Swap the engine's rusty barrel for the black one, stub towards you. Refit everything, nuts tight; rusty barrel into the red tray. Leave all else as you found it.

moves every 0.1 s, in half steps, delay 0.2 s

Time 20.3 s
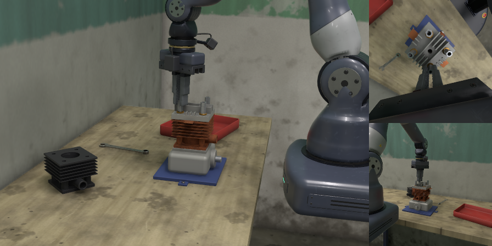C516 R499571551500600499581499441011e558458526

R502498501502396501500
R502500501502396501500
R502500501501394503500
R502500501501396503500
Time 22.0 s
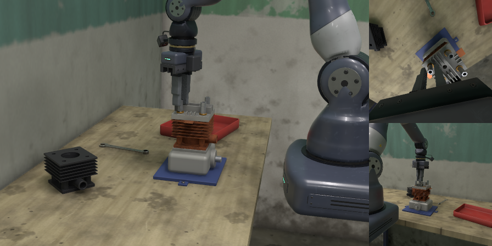C516 R499571551500600499565501576021e559458526

R501498498498606499500
R502500501500606500500
R502500501500608500500
R502500501498608499500
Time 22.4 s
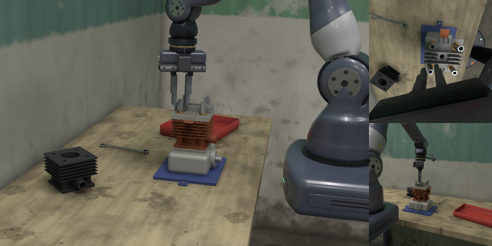C516 R499571551500600499600500507021e559458526

R500500500498606499500
R500500500500606500500
R500498500500606500500
R502498501498606499500
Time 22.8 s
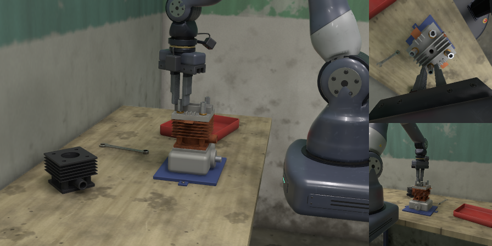C516 R499571551500600499574499433021e559458526

R502500501498608499500
R501500498498608499500
R501500498500606500500
R502498501500604500500
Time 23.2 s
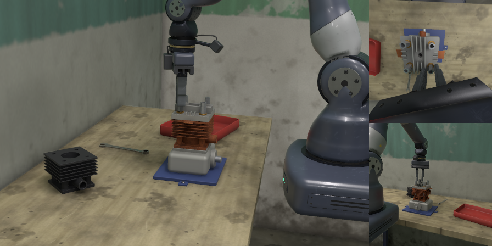C516 R499571551500600499502499400021e559458526

R502498501498606499500
R500500500498608499500
R500500500500608500500
R500498500500606500500
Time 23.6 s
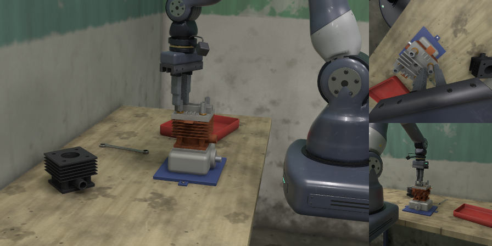C516 R499571551500600499430500429021e559458526

R502498501500606500500
R502500501500608500500
R502500501500606500500
R501500498498604499500
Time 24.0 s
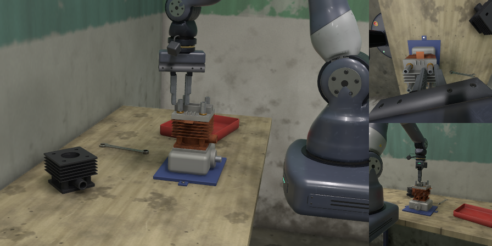C516 R499571551500600499400500501021e559458526

R501500498498606499500
R500500500500600500500
R502498501500562500500
R502498501500522500500
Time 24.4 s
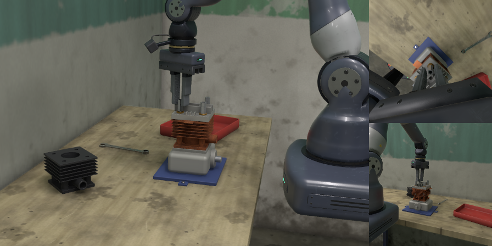C516 R499571551501600499432501573021e558458526

hold
R500500500500500500479
hold
hold
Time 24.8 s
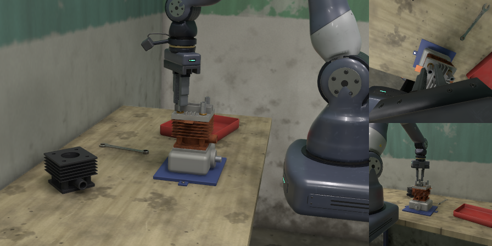C516 R499571551501600499455501589021e558458526

hold
R502498501500492500500
R502498501501460503500
R502498501501424503500
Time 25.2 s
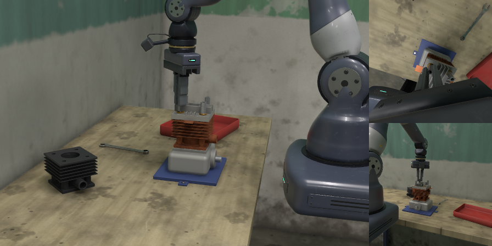C516 R499571551501600499455501589011e558458526

R502498501500408500500
R502498501500406500500
R502496501502406501500
R502496501502406501500
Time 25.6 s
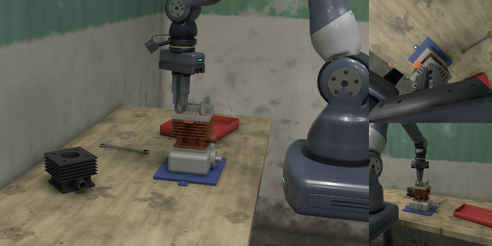C516 R499571551500600499419501558011e559458526

R502496501502406501500
R502496501502408501500
R500494500501416503500
R500494500501424503500
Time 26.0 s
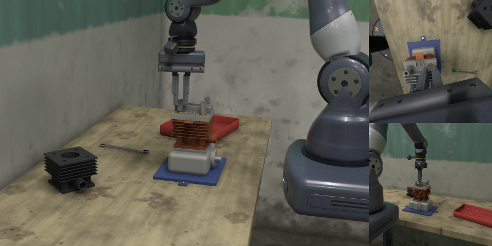C516 R499571551501600499400501491011e559458526

R500492500501426503500
R500492500501428503500
R500490500501428503500
R500488500501434503500
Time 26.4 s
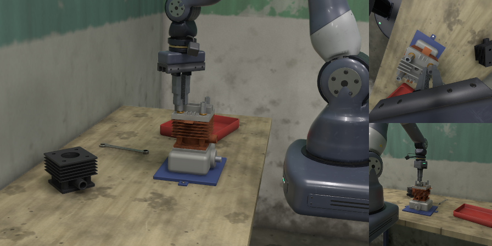C516 R499571551501600499423500436011e559458526

R500488500501458503500
hold
hold
hold
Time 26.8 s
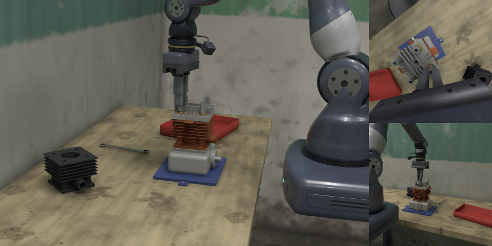C516 R499571551501600499459500409011e559458526

R500490500501460503500
R500490500501420503500
R500490500501406503500
R500492500501404503500
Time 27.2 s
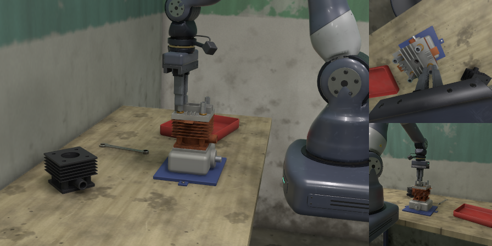C516 R499571551501600499471500404011e559458526

R500492500501404503500
R500492500501404503500
R500492500499404502500
R500494500499404502500
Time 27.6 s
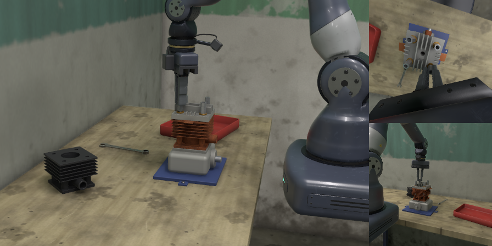C516 R499571551501600499542499409011e559458526

R500494500501402503500
R500494500499404502500
R500496500499402502500
R500496500499406502500
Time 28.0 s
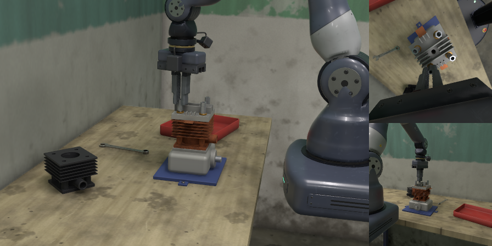C516 R499571551501600500592499460011e559458526

R500494500499416502500
R500494500499422502500
R500492500499428502500
R500492500499428502500
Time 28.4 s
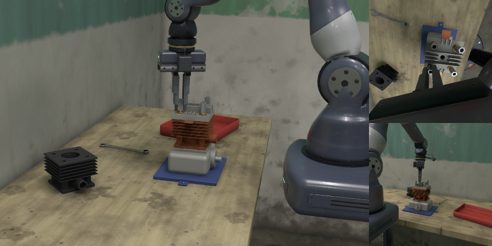C516 R499571551501600500596499529011e558458526

R500490500499428502500
R500490500499432502500
R500490500499460502500
R500490500499486502500
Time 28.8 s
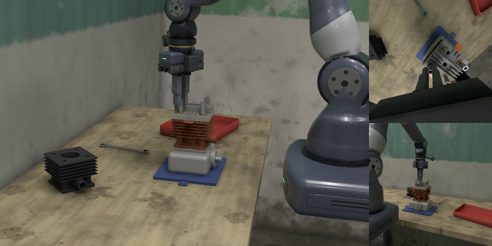C516 R499570551501600500566500575011e559458526

hold
hold
R500490500499500502510
hold
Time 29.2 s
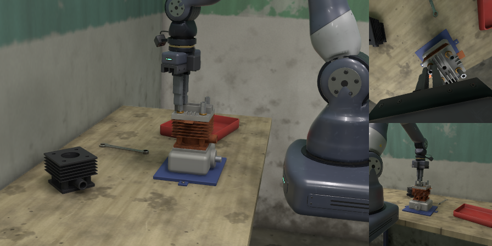C516 R499570551501600499551500586011e559458526

hold
hold
hold
R503500499
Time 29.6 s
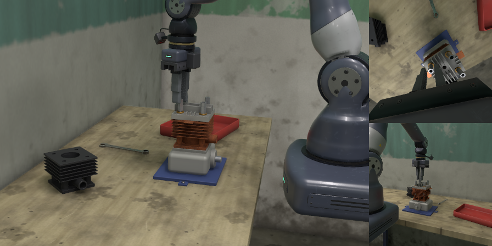C516 R499569551500600499551501586021e559458526

hold
hold
R503500499500546500500
R502500501500590500500
R502500501498604499500
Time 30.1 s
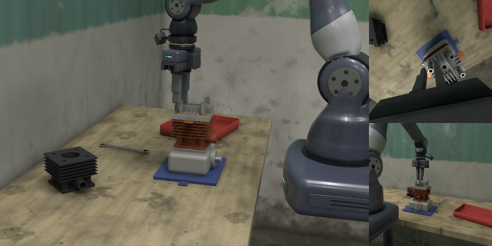C516 R499569551500600499555501583021e559458526

R502500501498606499500
R500500500500608500500
R501500498500606500500
R503500499498606499500
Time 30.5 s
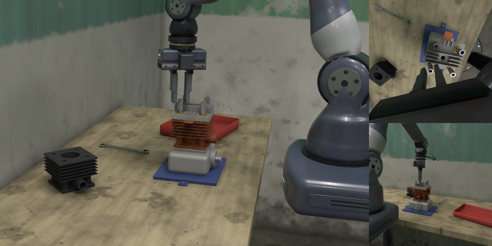C516 R499569551500600499598500520021e559458526

R502500501498606499500
R500500500498606499500
R500500500498606499500
R502500501500606500500
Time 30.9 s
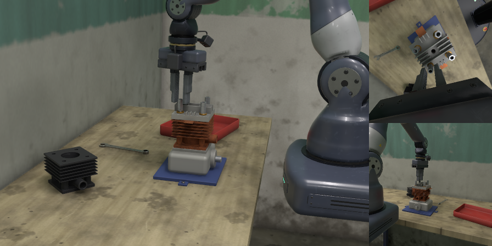C516 R499570551500600499582499443021e559458526

R502500501501606498500
R501500498498606499500
R500500500498608499500
R502500501500608500500
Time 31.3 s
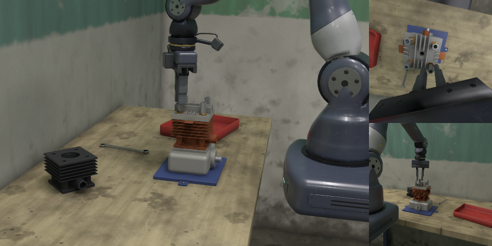C516 R499570551500600500516499401021e559458526

R502500501500606500500
R502500501500606500500
R502500501498604499500
R501500498498606499500
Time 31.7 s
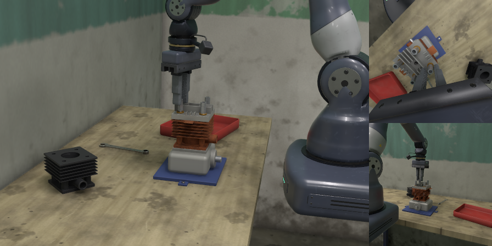C516 R499570551500600500439500421021e559458526

R500500500500606500500
R500500500500604500500
R502500501500606500500
R502500501500608500500
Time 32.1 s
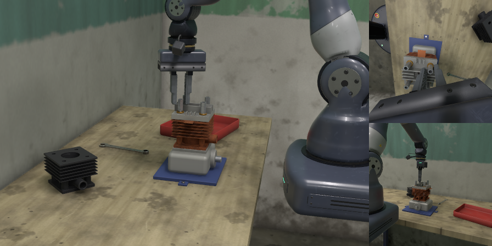C516 R499570551501600499401501488021e559458526

R500500500500606500500
R501500498500606500500
R503500499500600500500
R502498501499562502500
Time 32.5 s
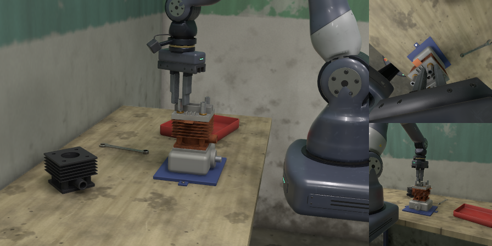C516 R499570551501600499423501563021e559458526

R502498501499522502500
hold
R500500500500500500479
R500500500
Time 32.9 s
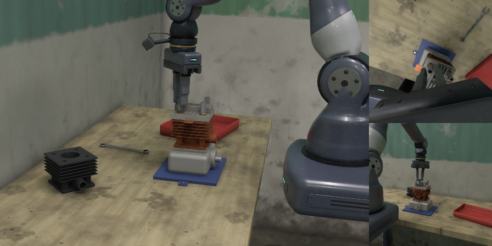C516 R499570551500600499452501588021e559458526

hold
hold
R502500501500492500500
R502500501500454500500
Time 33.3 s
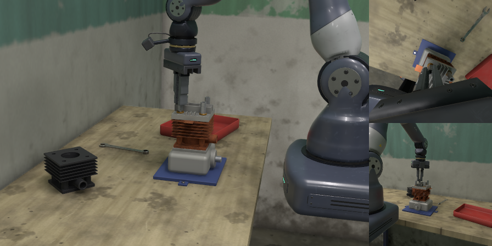C516 R499570551500600499452501588011e559458526

R502498501500414500500
R502498501502396501500
R502498501502394501500
R502498501502392501500
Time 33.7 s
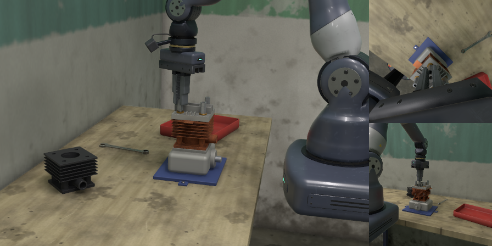C516 R499570551500600499419501559011e559458526

R500498500500392500500
R500498500500392500500
R502500501502392501500
R502498501502392501500
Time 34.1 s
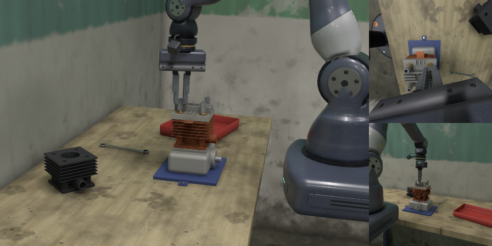C516 R499570551500600499402500481011e559458526

R500498500502392501500
R500498500502394501500
R502498501500394500500
R502498501500408500500
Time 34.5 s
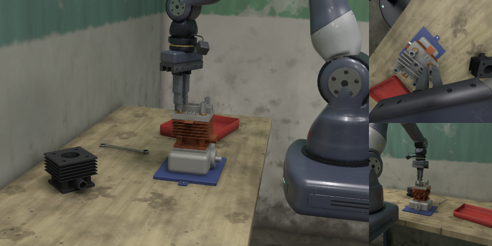C516 R499570551500600499446499416011e559458526

R500498500500422500500
R500496500502426501500
R500496500502428501500
R502496501500428500500
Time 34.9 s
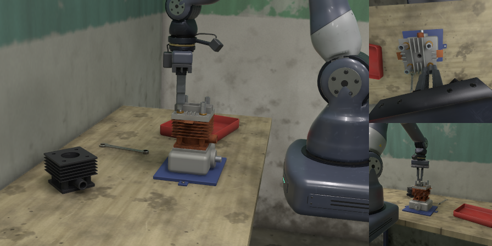C516 R499570551500600499510499401011e559458526

R502496501500434500500
R502498501500460500500
R501498498500486500500
hold
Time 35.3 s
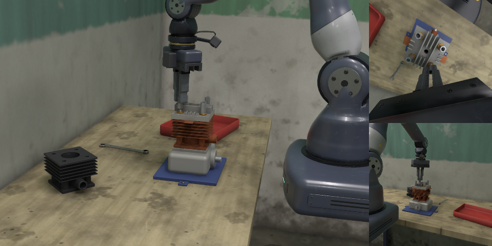C516 R499569551500600499557499418011e559458526

hold
R502486501
R501472503
R495462518500512500500
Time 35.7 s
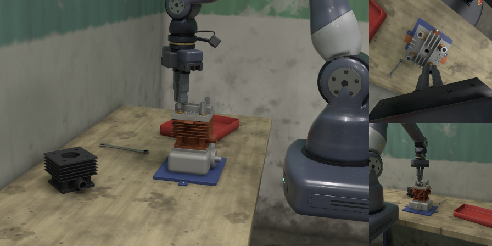C516 R499568551501600499559499419011e560458525

R487460537500524500500
R474472565500530500500
R466488588500530500500
R463498596500530500500
